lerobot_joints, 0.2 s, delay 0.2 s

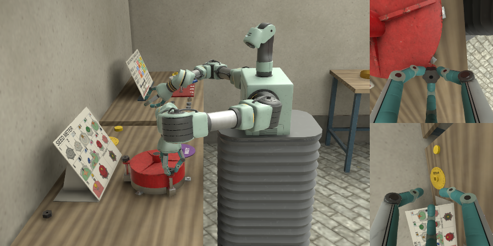R joints 81 66 -80 130 64 -99 -39, 557 -354 235, 79 -21 -58, -35 61 -71, 38, tips 0 -27 147, 23 14 146, -23 13 146. L joints 97 39 -105 124 117 -94 126, 404 157 116, 0 0 -100, -97 -24 0, 25, tips 0 20 146, 18 -11 145, -17 -10 146. Torso joints 376. Base. Camera 255 1487 844, 6 -93 -37, -100 -5 -3
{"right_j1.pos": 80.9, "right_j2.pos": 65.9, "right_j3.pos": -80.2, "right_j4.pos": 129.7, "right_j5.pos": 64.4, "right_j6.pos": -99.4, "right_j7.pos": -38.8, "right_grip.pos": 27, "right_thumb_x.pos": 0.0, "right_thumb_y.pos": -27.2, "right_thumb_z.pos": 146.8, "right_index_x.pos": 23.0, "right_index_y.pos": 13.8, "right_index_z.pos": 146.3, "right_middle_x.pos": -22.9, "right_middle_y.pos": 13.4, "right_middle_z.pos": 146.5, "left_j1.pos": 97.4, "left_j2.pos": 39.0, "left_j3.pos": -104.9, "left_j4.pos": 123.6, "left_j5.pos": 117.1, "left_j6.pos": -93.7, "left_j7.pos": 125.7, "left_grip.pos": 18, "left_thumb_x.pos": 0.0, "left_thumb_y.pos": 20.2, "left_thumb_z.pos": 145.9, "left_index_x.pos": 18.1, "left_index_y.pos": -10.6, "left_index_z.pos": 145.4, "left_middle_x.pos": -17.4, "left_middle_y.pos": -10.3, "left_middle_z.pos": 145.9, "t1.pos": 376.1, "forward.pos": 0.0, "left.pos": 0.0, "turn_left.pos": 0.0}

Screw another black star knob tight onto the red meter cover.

{"right_j1.pos": 81.0, "right_j2.pos": 65.9, "right_j3.pos": -80.2, "right_j4.pos": 129.8, "right_j5.pos": 64.6, "right_j6.pos": -99.5, "right_j7.pos": -38.8, "right_grip.pos": 26, "right_thumb_x.pos": 0.0, "right_thumb_y.pos": -26.8, "right_thumb_z.pos": 146.0, "right_index_x.pos": 23.0, "right_index_y.pos": 14.0, "right_index_z.pos": 146.2, "right_middle_x.pos": -22.9, "right_middle_y.pos": 13.3, "right_middle_z.pos": 146.3, "left_j1.pos": 91.6, "left_j2.pos": 39.8, "left_j3.pos": -97.0, "left_j4.pos": 123.6, "left_j5.pos": 119.2, "left_j6.pos": -102.0, "left_j7.pos": 77.6, "left_grip.pos": 7, "left_thumb_x.pos": 0.0, "left_thumb_y.pos": 6.2, "left_thumb_z.pos": 139.9, "left_index_x.pos": 3.1, "left_index_y.pos": -0.8, "left_index_z.pos": 137.5, "left_middle_x.pos": -0.3, "left_middle_y.pos": 0.7, "left_middle_z.pos": 135.9, "t1.pos": 375.2, "forward.pos": 0.0, "left.pos": -0.1, "turn_left.pos": 0.0}
